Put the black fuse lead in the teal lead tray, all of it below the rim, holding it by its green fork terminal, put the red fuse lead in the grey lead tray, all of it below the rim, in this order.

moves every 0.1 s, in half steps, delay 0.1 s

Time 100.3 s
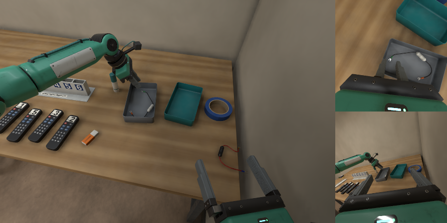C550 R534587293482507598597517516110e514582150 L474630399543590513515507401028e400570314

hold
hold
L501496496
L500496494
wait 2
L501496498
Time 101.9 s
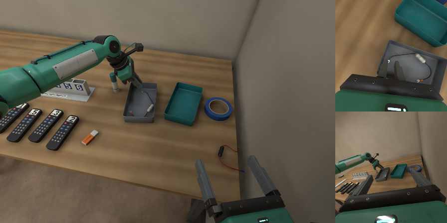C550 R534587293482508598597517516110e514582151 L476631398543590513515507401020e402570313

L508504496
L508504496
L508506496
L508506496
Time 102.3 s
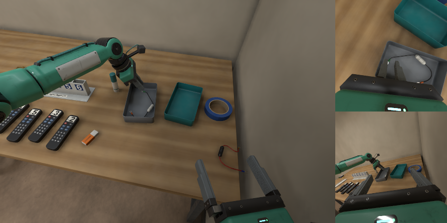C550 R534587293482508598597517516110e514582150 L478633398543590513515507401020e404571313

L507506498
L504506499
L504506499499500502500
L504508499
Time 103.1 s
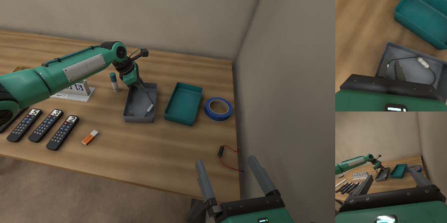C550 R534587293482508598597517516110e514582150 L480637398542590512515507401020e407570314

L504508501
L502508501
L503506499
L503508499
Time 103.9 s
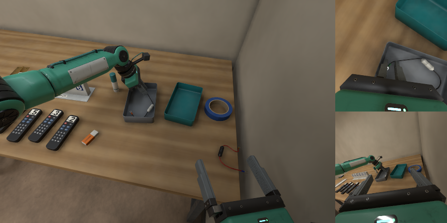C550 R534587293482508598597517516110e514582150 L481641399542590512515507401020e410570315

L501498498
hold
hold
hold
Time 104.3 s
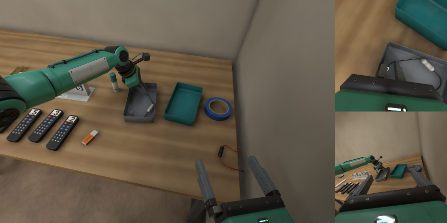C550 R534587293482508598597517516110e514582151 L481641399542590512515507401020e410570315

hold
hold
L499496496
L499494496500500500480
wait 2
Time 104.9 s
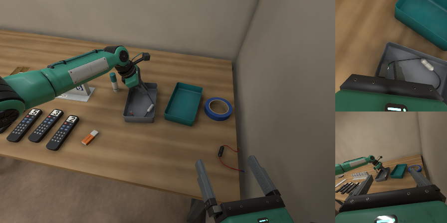C550 R534587293482507598597517516110e514582150 L481641399542590512515506401006e410571315

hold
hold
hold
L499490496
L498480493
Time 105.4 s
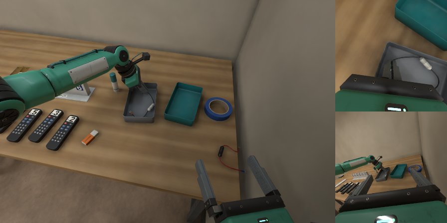C550 R534587293482508598597517516110e514582150 L481640399542590512515506401004e409571315

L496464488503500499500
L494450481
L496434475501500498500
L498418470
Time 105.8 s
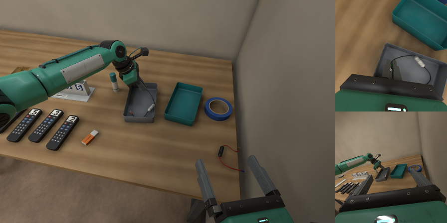C550 R534587293482507598597517516110e514582150 L480633396542590513515508401005e406571313

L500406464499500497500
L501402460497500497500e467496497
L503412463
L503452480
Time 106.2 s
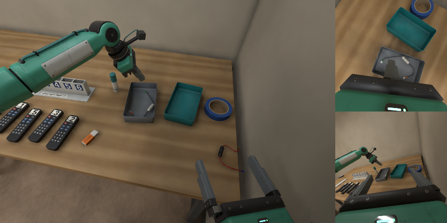C550 R534587293482507598597517516110e514582151 L480613389544589513516507401000e398571310

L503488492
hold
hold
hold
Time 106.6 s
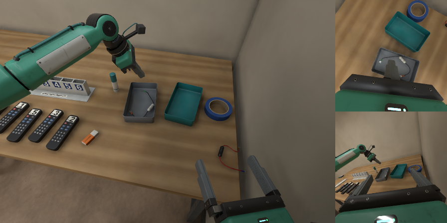C550 R534587293482508598597517516110e514582151 L480610388544589512515506401000e396571310

L497504501500502500520
L497514508497506501500
L496530518497510503500
L496542524495514502500
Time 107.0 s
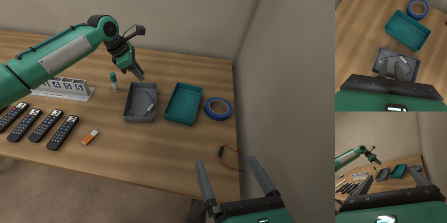C550 R534587293482507598597517516110e514582150 L480614390544590509511505401020e398570312

L494552528495516502500
L493556527495516502500
L495558521495512502500
L497552516497508501500
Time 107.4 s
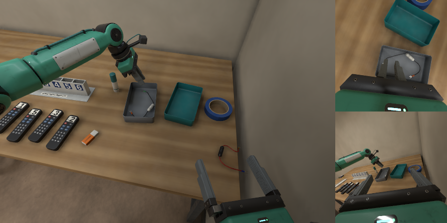C550 R534587293482508598597517516110e514582151 L479624395543590501501501400020e402568317

L501544509
L503534503
L502524501
L500514500
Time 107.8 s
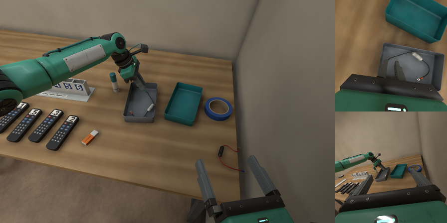C550 R534587293482508598597517516110e514582150 L479634397543590499498500400020e408567319

hold
L499500497
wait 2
L501498498
L501500498
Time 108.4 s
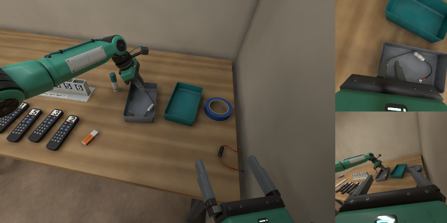C550 R534587293482508598597517516110e514582150 L479635398543590499499500400020e409568319

L503502497
L505504498
L506506500
L504508499
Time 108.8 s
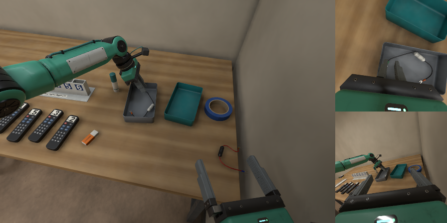C550 R534587293482508598597517516110e514582150 L480636398543590499499500400020e410568319

L504508499499500502500
L504506499
L504506499
L503508499
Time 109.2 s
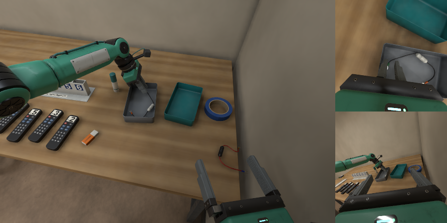C550 R534587293482508598597517516110e514582150 L481638398542591499499500400020e412567320

L503508499
L501508498
L501506498
L501504498
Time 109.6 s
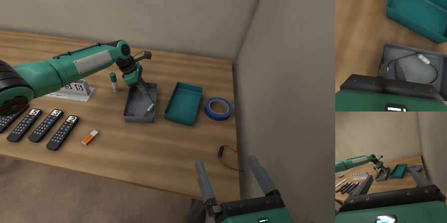C550 R534587293482508598597517516110e514582150 L481641399542591499498499400020e413567321

L499504497502500501500
L499508497
L499498497500500500500
hold
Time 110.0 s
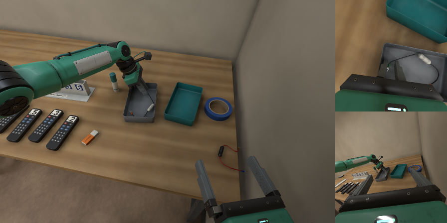C550 R534587292482507598597517516110e514582150 L481641399542591500498500400020e414567321

hold
hold
hold
hold
L499496497
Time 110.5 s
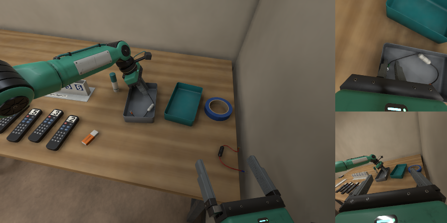C550 R534587293482507598597517516110e514582150 L481641399542591499498500400020e414567321

L499496497502500501480
hold
L501496498500500500500
hold
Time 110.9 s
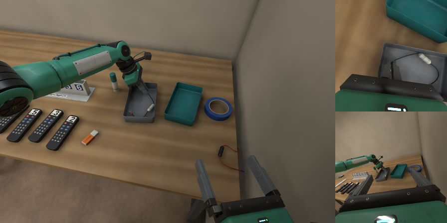C550 R534587293482508598597517516110e514582150 L481641399542591500499500400005e413567320

hold
hold
L499490496
L498480493
L496464488
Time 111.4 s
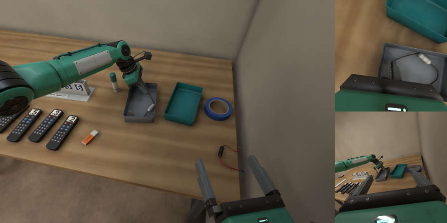C550 R534587293482508598597517516110e514582150 L481640399542591499499500400004e412567320

L495450483
L497434478501500498500
L499420472499498497500
L501406466499496497500
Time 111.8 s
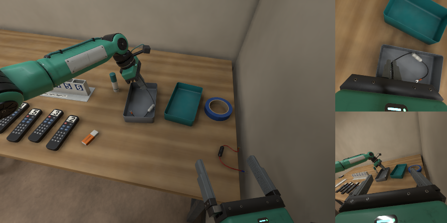C550 R534587293482507598597517516110e514582150 L481631396542591500499501400004e407568318

L503400463499496497500
L505396462499496497500
L505396462499496496500e473494499
L505394462
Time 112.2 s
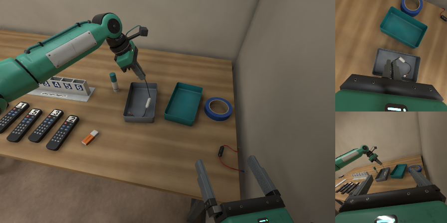C550 R534587293482507598597517517110e514582150 L481611389544590501502500400004e400569315

L505394462499496497500
L511398462499496497500
L520408467499496497500
L538426475499496497500
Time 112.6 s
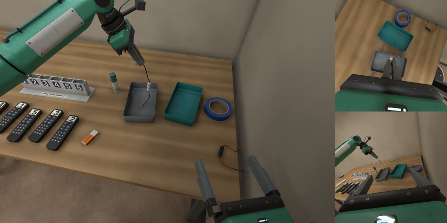C550 R534587293482507598597517517110e514582151 L482589381545589503505500400004e396568315

L559448483499496496500
L582472491501496496500
L596490498501494498500
L601498504501494498500
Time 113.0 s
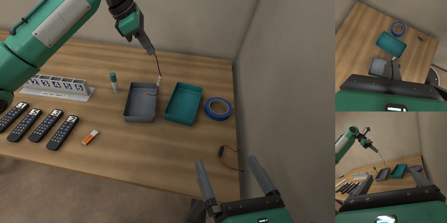C550 R534587293482508598597517516110e514582151 L494578378547588504508500400004e405568318

L596502504501496496500e575494516
L584502502501496496500e564492512
L567502502501496496500
L546500501
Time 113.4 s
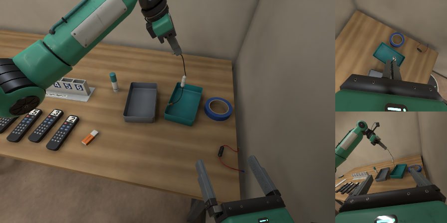C550 R534587293482508598597517516110e514582150 L516579379548587506512500401004e424566322

L528500499501498498500
L511500498
hold
L499498497
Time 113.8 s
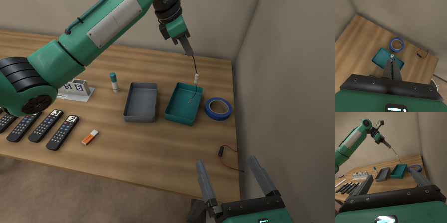C550 R534587293482507598597517516110e514582150 L522579380549587507513500401004e427566322

hold
hold
hold
hold
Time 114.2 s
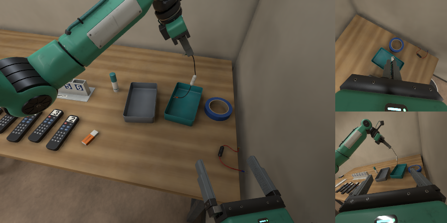C550 R534587293482507598597517516110e514582150 L522579380549587507513500401004e427566321

hold
hold
hold
hold
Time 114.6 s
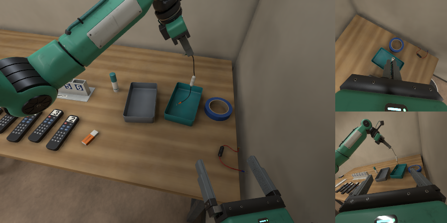C550 R534587293482507598597517516110e514582150 L522579380549587507513500401004e427566321

hold
hold
hold
hold
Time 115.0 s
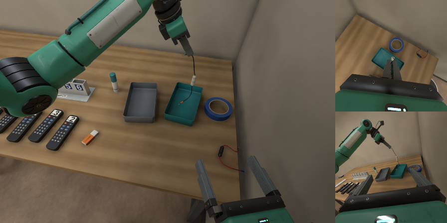C550 R534587293482507598597517516110e514582150 L522579380549587507513500401004e427566321

hold
hold
hold
hold
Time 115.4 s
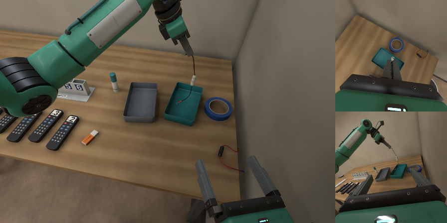C550 R534587293482507598597517516110e514582150 L522579380549587507513500401004e427566321

hold
hold
hold
L498506499
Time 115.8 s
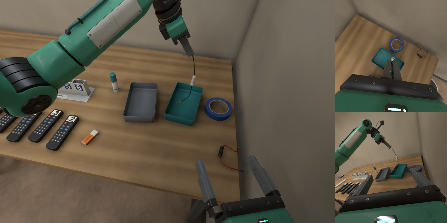C550 R534587293482507598597517516110e514582150 L522579380549587507513500401004e427566321

L498516499
L499532497
L499546496
L502560494
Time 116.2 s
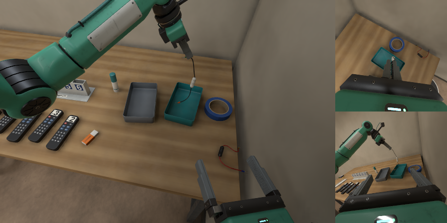C550 R534587293482507598597517516110e514582150 L522584380549587507513500401004e426568319

L505568493
L508572490
L510572489e503510484
L508570488
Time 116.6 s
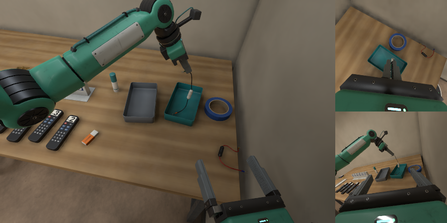C550 R534587293482507598597517516110e514582150 L523600378549587506513500401004e426570315

L508566490
L506564494
L506562502
L504556514
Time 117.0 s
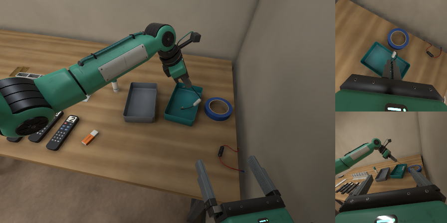C550 R534587293482507598597517516110e514582150 L525613377549587506513500401004e427572312

L502550524
L501544534
L501538540
L500536542
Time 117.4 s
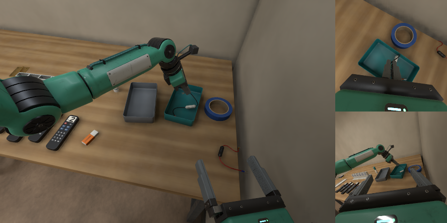C550 R534587293482507598597517516110e514582150 L526625383549587506513500401004e433570315

L499536540
L499538534
L499538527
L498532518501500503500
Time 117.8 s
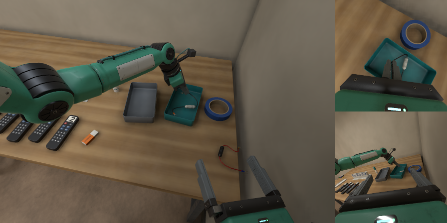C550 R534587293482508598597517516110e514582150 L526633391549587506513500401004e438566318

L498526512
L501516504
L500510500
hold
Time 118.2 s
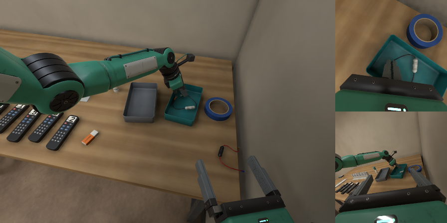C550 R534587293482507598597517516110e514582150 L526639394548587506513500401004e443563321

hold
hold
L499498497500500500518
hold
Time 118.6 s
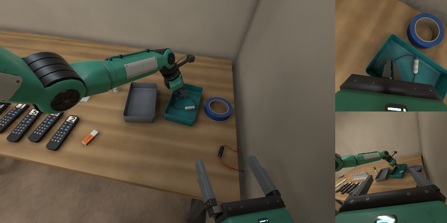C550 R534587293482507598597517516110e514582150 L526640394548587507513500401004e444563321

hold
hold
hold
hold
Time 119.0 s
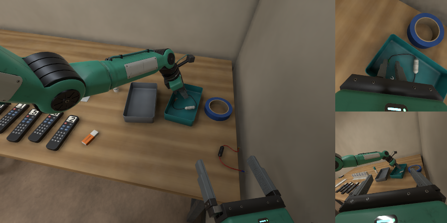C550 R534587293482507598597517516110e514582150 L526640394548587506513500401022e444563321

hold
L497488497
L493478495
L489466494
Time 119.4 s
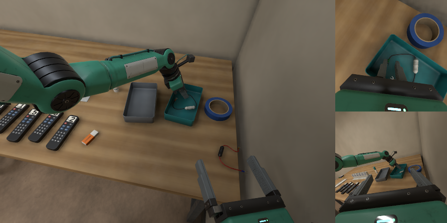C550 R534587293482507598597517516110e514582150 L526639394548587507513500401022e443563321

L490458492502504501500e470508500
L494456481508512503500e468508499
L501458466513522505503e472510494
L512466449518534509500e479512488
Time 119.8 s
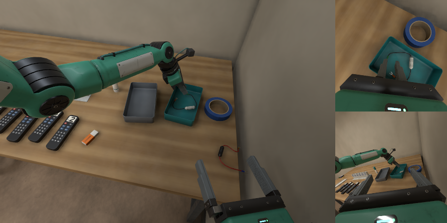C550 R534587293482507598597517517110e514582150 L524632392548588507509503400022e437565320

L520478437521544512505
L527486429525552513500
L530492428528554512500
L530494426530554513500
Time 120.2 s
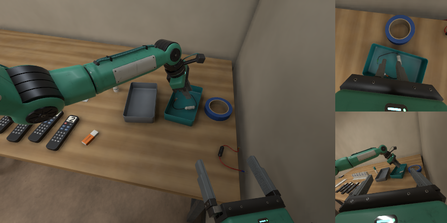C550 R534587293482507598597517516110e514582150 L528627380543590507478518404029e432568317

L530496426530554513505
L530498428527554514500
L530500426527554514500e506498502
L530498426529554514500e507496505
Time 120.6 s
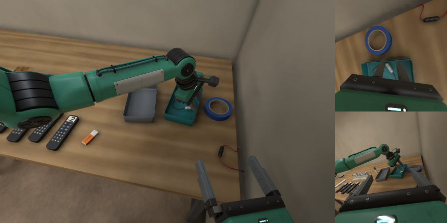C550 R534587293482507598597517516110e514582150 L534626365538592510441533426034e431569315

L530498426530554513505
L529498430528554512500
L529500430527554514500
L529504436529554514500
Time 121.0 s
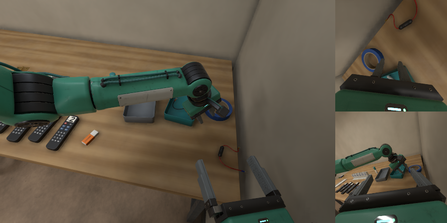C550 R534587293482507598597517516110e514582150 L541627350534593516415537464039e432569316

L525510441530554513500
L520514448528554512500
L520516454528554512500e522490510
L519518458529554514500e524488511
